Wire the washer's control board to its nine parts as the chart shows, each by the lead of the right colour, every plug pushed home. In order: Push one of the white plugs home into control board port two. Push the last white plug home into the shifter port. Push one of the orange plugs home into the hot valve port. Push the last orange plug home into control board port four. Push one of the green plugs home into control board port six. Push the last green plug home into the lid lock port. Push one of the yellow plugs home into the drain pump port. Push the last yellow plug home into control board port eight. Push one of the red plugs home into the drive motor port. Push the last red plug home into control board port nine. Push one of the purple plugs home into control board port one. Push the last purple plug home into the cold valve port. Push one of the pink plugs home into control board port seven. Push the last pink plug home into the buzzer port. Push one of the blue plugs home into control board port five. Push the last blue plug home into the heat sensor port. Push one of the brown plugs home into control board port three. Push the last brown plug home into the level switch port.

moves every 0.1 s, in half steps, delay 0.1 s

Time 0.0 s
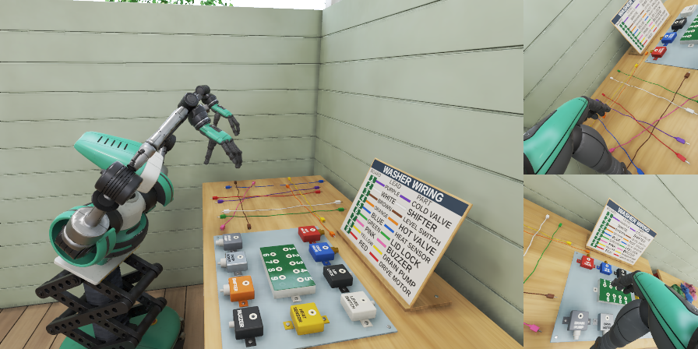C518 R467570501500600500598500480096t515488623i521606624m504606625r487607622l472604602e403570447 L456566611500600500402500521096t515512623i521394624m504394625r487393622l472396602e376577628

hold
R498494500 L498494500
R494480501e496484501 L494480501e504492509
R491462502500500498500e491466502 L491464502500500498500e503478515
R489446502e485450503 L489450502e499460516
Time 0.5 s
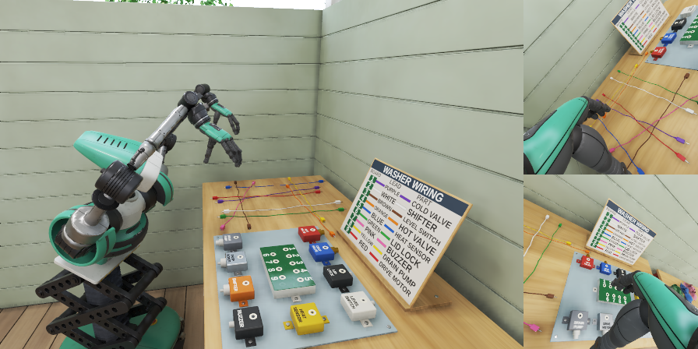C518 R467566501500600500598500480096t515488623i521606624m504606625r487607622l472604602e402566447 L455562611500600500402500521096t515512623i521394624m504394625r487393622l472396602e376575629

R491442502498500498500e486448509 L492444500e498448510
R498440500e485444513 L498440500e497442505
R502448500e486446509 L502448500e493444507
R502452498e486448507 L502452500e491446506
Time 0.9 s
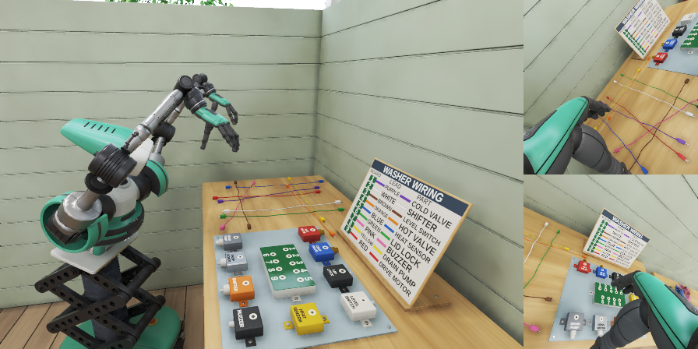C518 R465554501501600499598499481096t515488623i521606624m504606625r487607622l472604602e399555450 L454550611501600500402500521096t515512623i521394624m504394625r487393622l472396602e375564630

R500454500e487450505 L502454500e491448506
R500456500e487450505 L500454498e491448506
R500456498e487450505 L500456498e491448506
R502458498e487452505 L502458498e491450506
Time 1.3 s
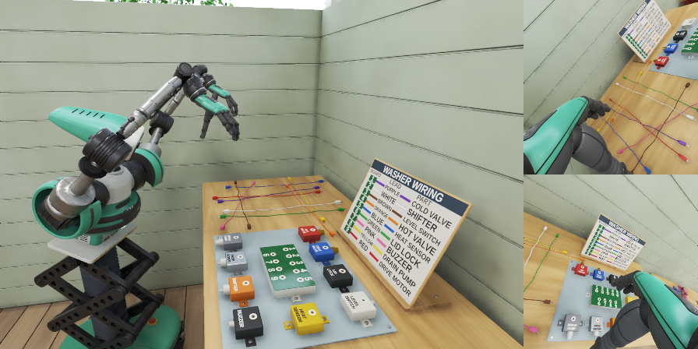C518 R465545501501600499598499480096t515488623i521606624m504606625r487607622l472604602e396545451 L454541611500600500402500521096t515512623i521394624m504394625r487393622l472396602e374553631

R502460498e489454506 L504458501e493450505
R504460501e490456508 L504458499e495450503
R504460499e490456508 L504458499e495450503
R504464499502500502500e491456506 L504462499e495454505
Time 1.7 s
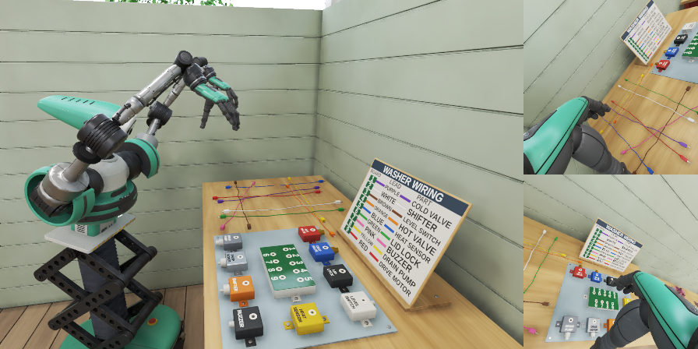C518 R466537501501600499598499480096t515488623i521606624m504606625r487607622l472604602e394536452 L455533611500600500402500521096t515512623i521394624m504394625r487393622l472396602e373542631

R505474497e494460501 L504472499e496460509
R504488499e498476498 L504486499500500502500e500476508
R504498499 L504498499
hold
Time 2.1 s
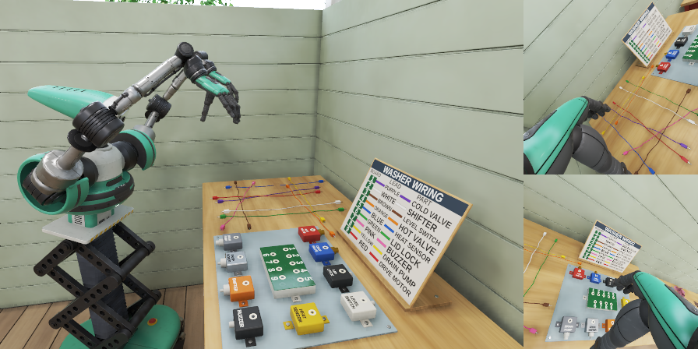C518 R467534501500600500598500480096t515488623i521606624m504606625r487607622l472604602e393530452 L455529611499600500402499521096t515512623i521394624m504394625r487393622l472396602e373537633

hold
hold
hold
hold
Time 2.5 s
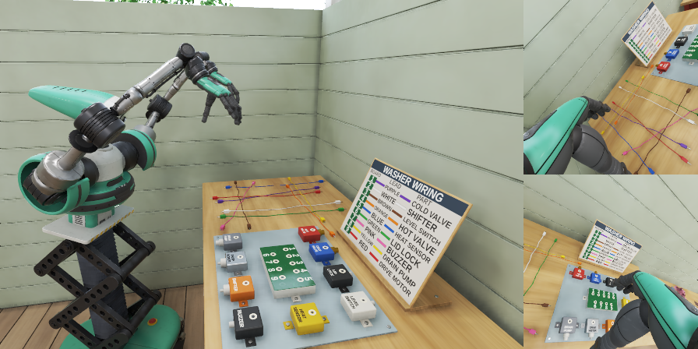C518 R467534501500600500598500480096t515488623i521606624m504606625r487607622l472604602e393531452 L456529611499600500402499521096t515512623i521394624m504394625r487393622l472396602e373537633

Ri499500500m500493500r500499500
Ri497500500m500467494r500480501l501492504
Ri495500500m501444473r501448487l503463506
Ri495500500m502448456r502437457l507439486
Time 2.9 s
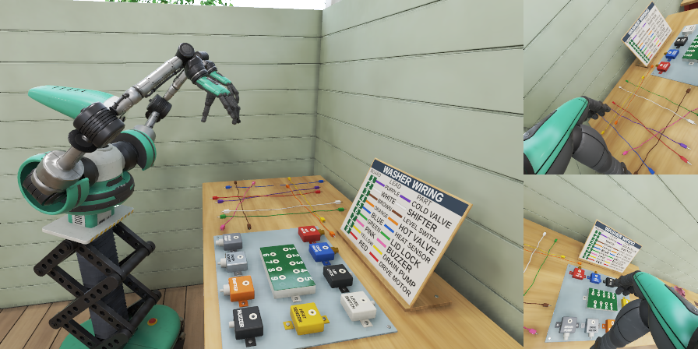C518 R467534501500600500598500480086t515488623i518605624m505573619r488584622l473593607e393530452 L456529611499600500402499521096t515512623i521394624m504394625r487393622l472396602e373537633

Rm501470460r502456447l507444457
Rr502484459l505472452
Rr501498486l501496470
Rm501500494r500500498l500501493
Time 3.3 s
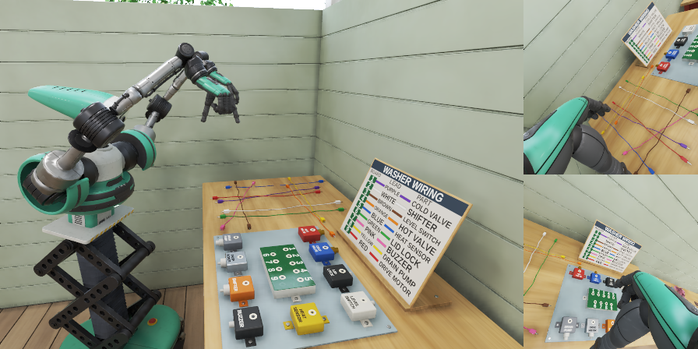C518 R467534501500600500598500480072t515488623i515605624m506544579r490540569l479539562e393530452 L456529611499600500402499521096t515512623i521394624m504394625r487393622l472396602e373537633

Rr500500498l500500498
Rr500501496
hold
L496502499500502500500
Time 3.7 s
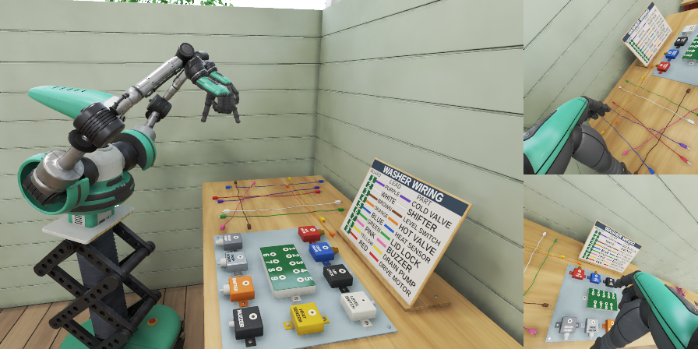C518 R467534501500600500598500480072t515488623i515605624m507544574r490540566l479539560e393530452 L456529611499600500402499521096t515512623i521394624m504394625r487393622l472396602e373537633

L484510497500506500500
L469522492500514498500
L450538486500526498500
L443554478500536500500
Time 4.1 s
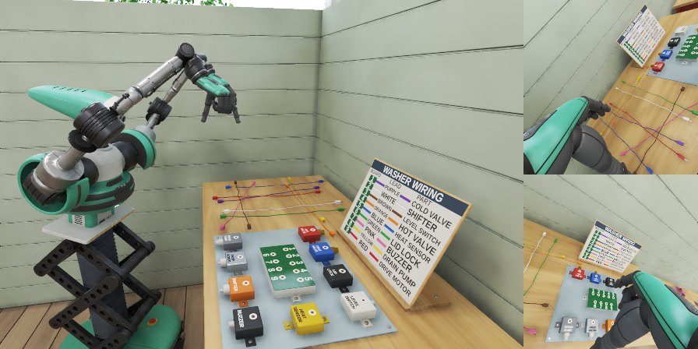C518 R467534501500600500598500481072t515488623i515605624m507544574r490540566l479539560e393530452 L450533609501600500405501530096t515512623i521394624m504394625r487393622l472396602e371544637

L464564468500542502500
L498566459500544502500
L538562453500544502500
L561554451500540502500
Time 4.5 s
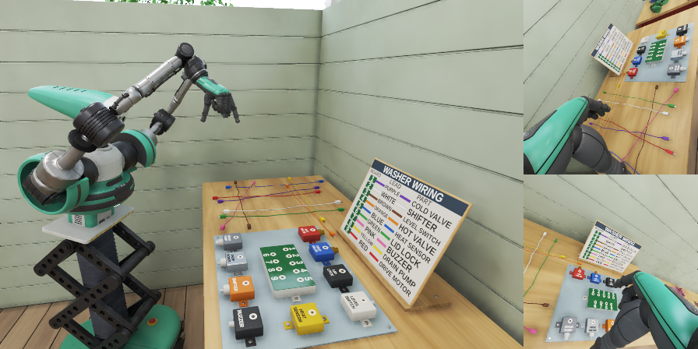C518 R467534501500600500598500480072t515488623i515605624m507544574r490540566l479539560e393530452 L448546602501600500418500557096t515512623i521394624m504394625r487393622l472396602e375555642

L557540461500530500500
L540524475500518500500
L518510490
L505502497498502500500
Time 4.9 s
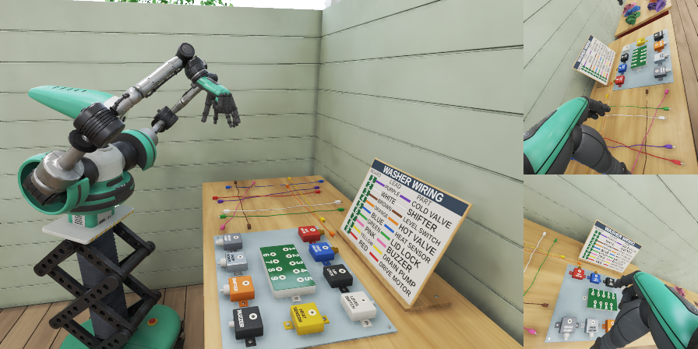C518 R467534501500600500598500480072t515488623i515605624m507544574r490540566l479539560e393530452 L457552596499600501427499569096t515512623i521394624m504394625r487393622l472396602e378551639

hold
hold
hold
hold
B503500506
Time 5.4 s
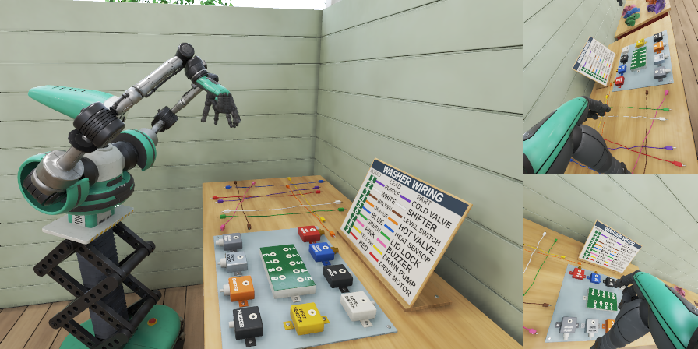C518 R467534501500600500598500480072t515488623i515605624m507544574r490540566l479539560e393530452 L457552596500600500427500569096t515512623i521394624m504394625r487393622l472396602e378551640

B507499517
B513499529
B518499541
B524499552
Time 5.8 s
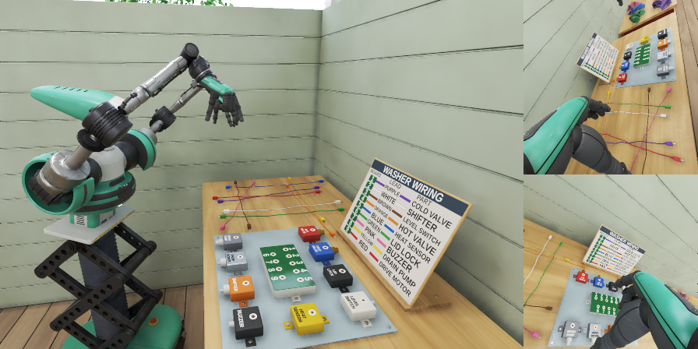C518 R472533509500600500599500488072t515488623i515605624m507544574r490540566l479539560e402530455 L455552603500600500423500563096t515512623i521394624m504394625r487393622l472396602e374551641

B528498562
B532498570
B534499577
B537499581
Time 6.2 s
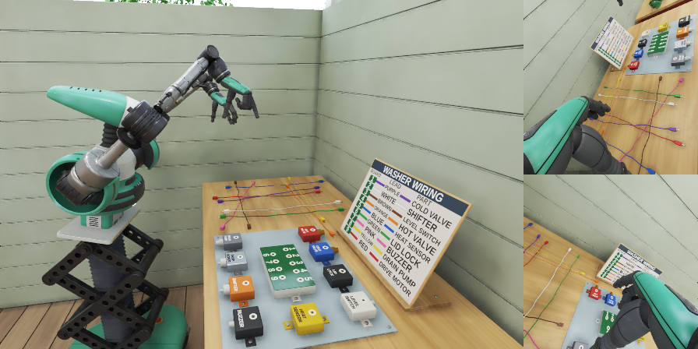C518 R485534532500600500600500507072t515488623i515605624m507544574r490540566l479539560e426530466 L450552621500600500412500547096t515512623i521394624m504394625r487393622l472396602e362551643

B538499583
B538499584
B537499583
B536499580
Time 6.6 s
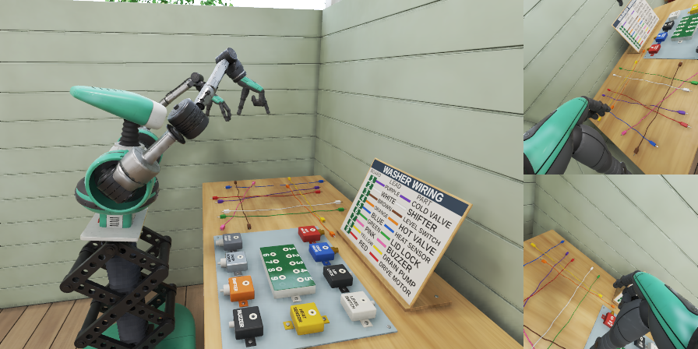C518 R494534564500600500595500530072t515488623i515605624m507544574r490540566l479539560e451530486 L439552643500600500403500526096t515512623i521394624m504394625r487393622l472396602e349551643

B533499574
B530499567
B526498558
B522498548
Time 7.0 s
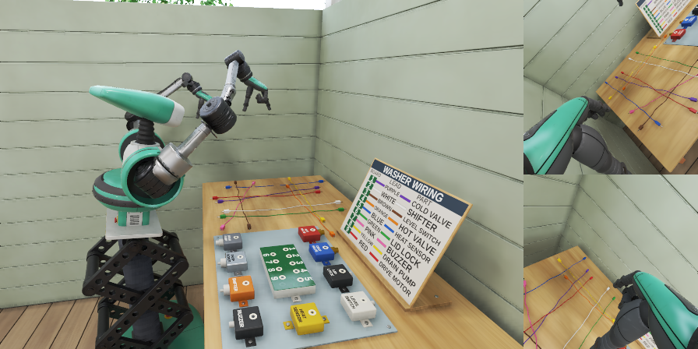C518 R495534591500600500588500547072t515488623i515605624m507544574r490540566l479539560e468530506 L426552658500600500400500507096t515512623i521394624m504394625r487393622l472396602e337551641

L498498498 B516499536
B511499523
B505500511
hold
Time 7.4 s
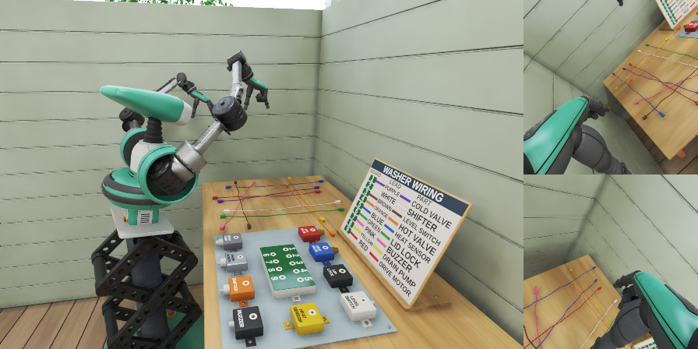C518 R494534601500600500584500554072t515488623i515605624m507544574r490540566l479539560e474530515 L421553663500600500400500499096t515512623i521394624m504394625r487393622l472396602e333551639

hold
hold
hold
hold
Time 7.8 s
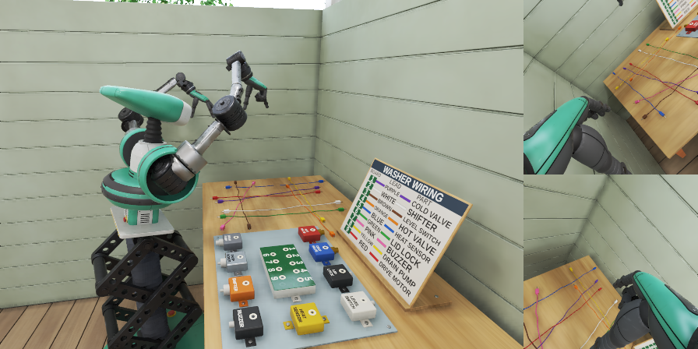C518 R493534601500600500584500554072t515488623i515605624m507544574r490540566l479539560e474530515 L420552663500600500400500499096t515512623i521394624m504394625r487393622l472396602e333551639

hold
hold
hold
hold
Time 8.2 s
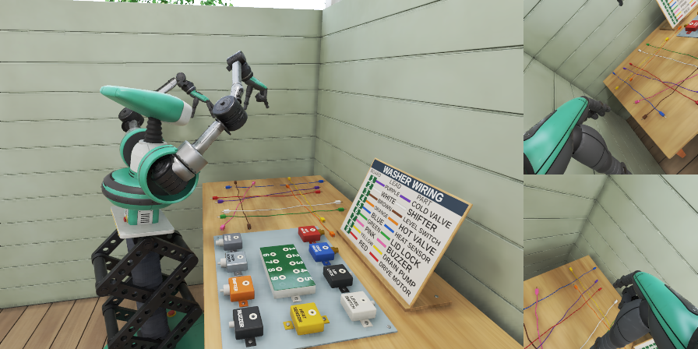C518 R493534601500600500584500554072t515488623i515605624m507544574r490540566l479539560e474530515 L420552663500600500400500499096t515512623i521394624m504394625r487393622l472396602e333551639

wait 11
R498502502
R494506507503496505500
R491512514506494509500
R488518520509490516500e509506498
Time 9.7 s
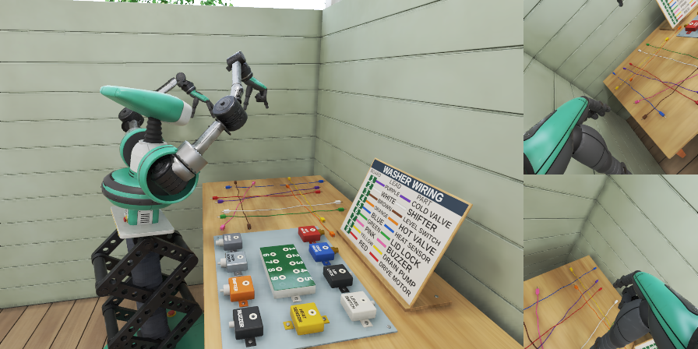C518 R493534602498600501583501555072t515488623i515605624m507544574r490540566l479539560e474531515 L420552663500600500400500499096t515512623i521394624m504394625r487393622l472396602e333551639

R480522527510488520500
R473524531513484525500
R464528537518482532500e521522498
R459530541521482539500e522522494
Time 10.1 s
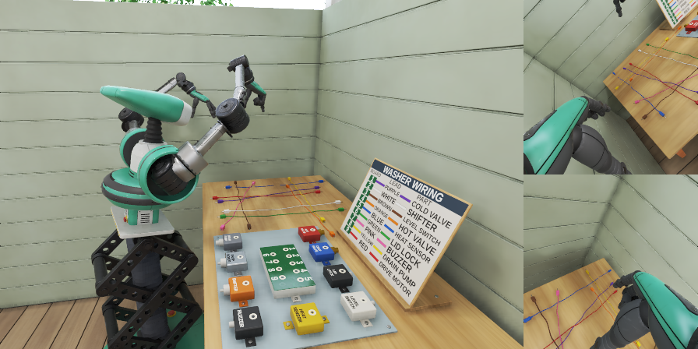C518 R487539608482598508577509563072t515488623i515605624m507544574r490540566l479539560e477535515 L420552663500600500400500499096t515512623i521394624m504394625r487393622l472396602e333551639

R453524541523482546500e522524492
R446518544526484550500e526532495
R442510543529486559500e528536493
R441500539531488568500e530540492
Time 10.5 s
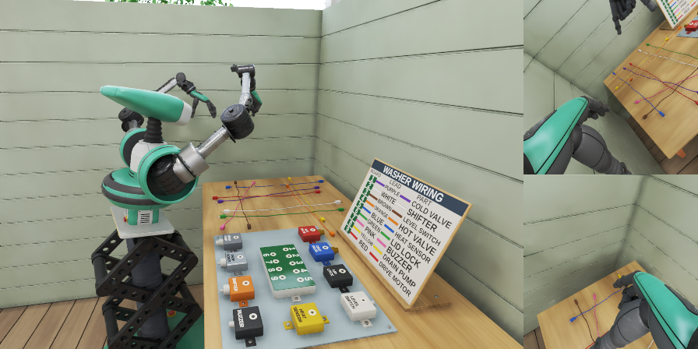C518 R476543617451585519564520574072t515488623i515605624m507544574r490540566l479539560e482540514 L420552663500600500400500499096t515512623i521394624m504394625r487393622l472396602e333551639

R444486535532490574500e530544492
R451472531532494582500e532548494
R460456526530498592500e531552490
R473448521524502601500e529558488
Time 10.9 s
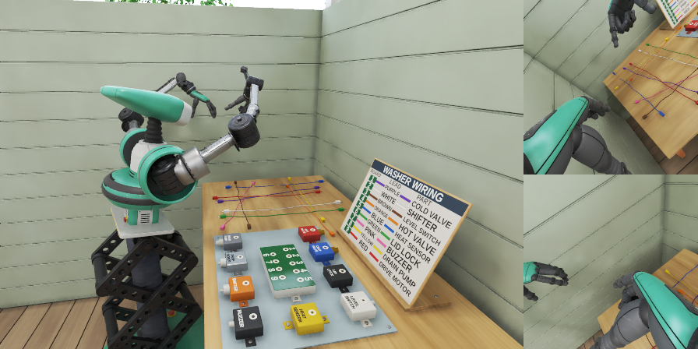C518 R463538624415543529545533583072t515488623i515605624m507544574r490540566l479539560e488549513 L420552663500600500400500499096t515512623i521394624m504394625r487393622l472396602e333551639

R491440516516506610500e528560493
R510438512508506620500e526564495
R529442510498504628500e522568492
R544452507488498636500e519572498
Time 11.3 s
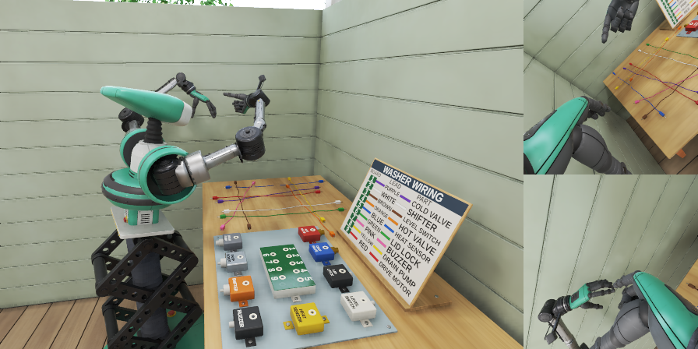C518 R462523628411469533515550585072t515488623i515605624m507544574r490540566l479539560e492561512 L420552663500600500400500499096t515512623i521394624m504394625r487393622l472396602e333551639

R556470507478490645500e515578499
R563490509469480653500e510580500
R565512511462470657500e506580499
R563538513457458659500e502586500
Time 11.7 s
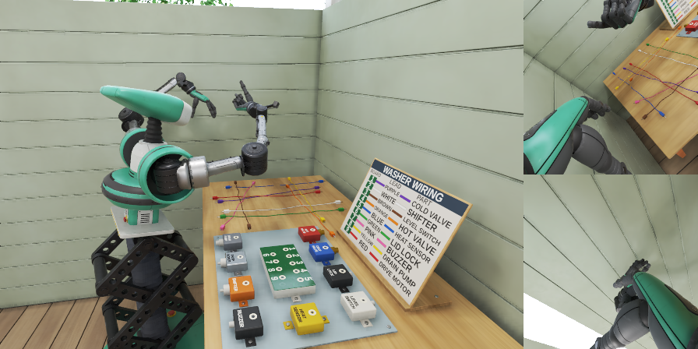C518 R476516630472413541453550573072t515488623i515605624m507544574r490540566l479539560e495576511 L420552663500600500400500499096t515512623i521394624m504394625r487393622l472396602e333551639

R554562515457450659500e496586499
R541582517456446656500
R525598515453444652500
R514614511450444643500
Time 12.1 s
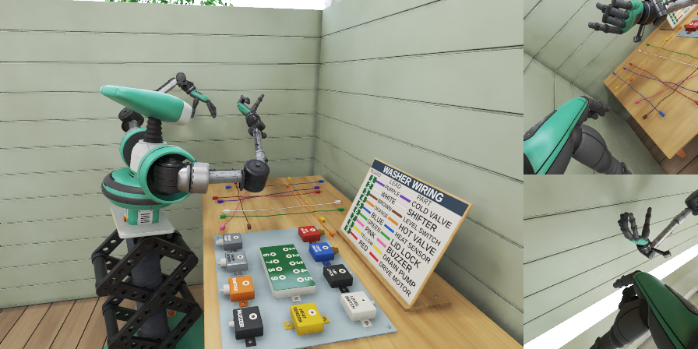C518 R489530634540442571409486540072t515488623i515605624m507544574r490540566l479539560e494592510 L420552663500600500400500499096t515512623i521394624m504394625r487393622l472396602e333551639

R504624503448450634500
R495636495442456623500e497552467
R488646481435462609500e501536457
R485652462427466595500
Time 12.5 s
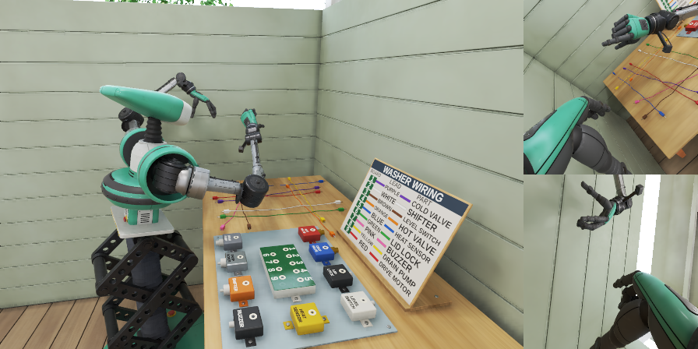C518 R488559636532515594441426532072t515488623i515605624m507544574r490540566l479539560e493602504 L420552663500600500400500499096t515512623i521394624m504394625r487393622l472396602e333551640

R488654440422472584500
R492654419418478571500e514490429
R496642399418482561500e515478428
R499620385422484551500e513470429
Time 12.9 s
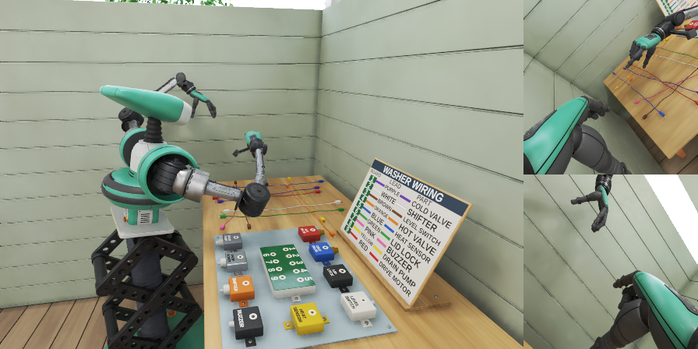C518 R485593622492569571475429566072t515488623i515605624m507544574r490540566l479539560e495601490 L420552663500600500400500499096t515512623i521394624m504394625r487393622l472396602e333551639

R501598378427486546500e507470434
R497576377434488544500e505470438
R494556378441488541500e501472443
R493538384448490536500e498474449
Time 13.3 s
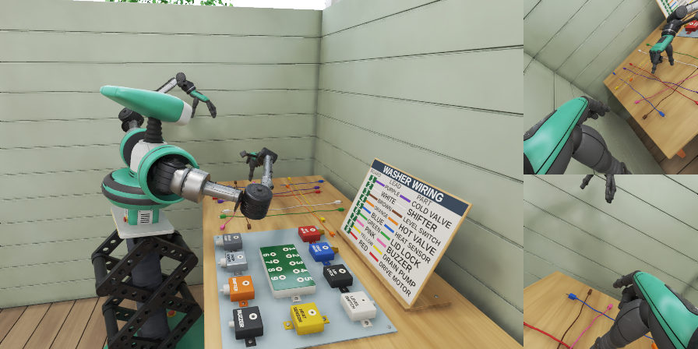C518 R483612596460587530486462591072t515488623i515605624m507544574r490540566l479539560e496596477 L420552663500600500400500499096t515512623i521394624m504394625r487393622l472396602e333551639

R493524394454490533500e497476454
R493514407461492531500e496480460
R494506419468492526500e495484466
R494498431475494521500e493486472
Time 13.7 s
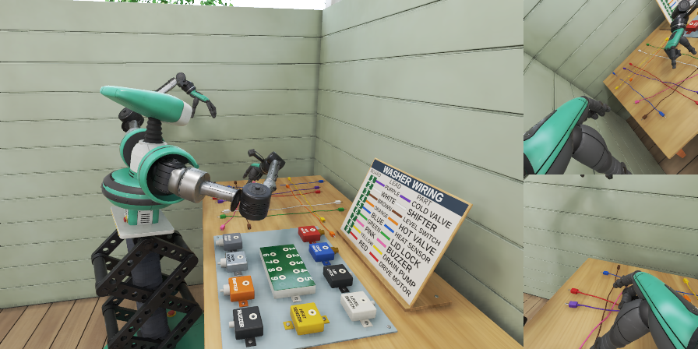C518 R480617574440580502486488598072t515488623i515605624m507544574r490540566l479539560e495593468 L420552663500600500400500499096t515512623i521394624m504394625r487393622l472396602e333551639

R495496446480494518500e495488476
R496498458485496513500
R499498473490496508500
R500498488495498505500
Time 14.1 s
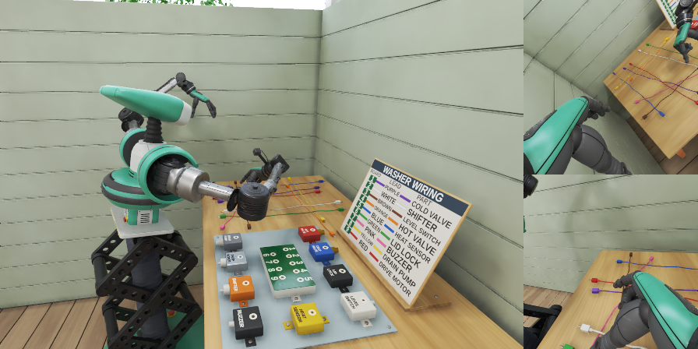C518 R478616563431572490484499599072t515488623i515605624m507544574r490540566l479539560e494591464 L420552663500600500400500499096t515512623i521394624m504394625r487393622l472396602e333551639

hold
R500500500
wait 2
R500504500t500502501i500494502
R498510500t500507502i500487502
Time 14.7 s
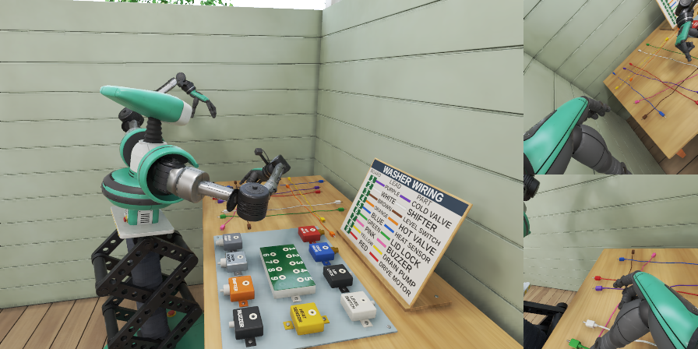C518 R478616562430570488483500599072t515488623i515605624m507544574r490540566l479539560e494591464 L420552663500600500400500499096t515512623i521394624m504394625r487393622l472396602e333551639

R494518499t500512501i500484501
R492526498t500513501i500488500
R490532498t500509500i500491500
R490536498t500506500i500489500
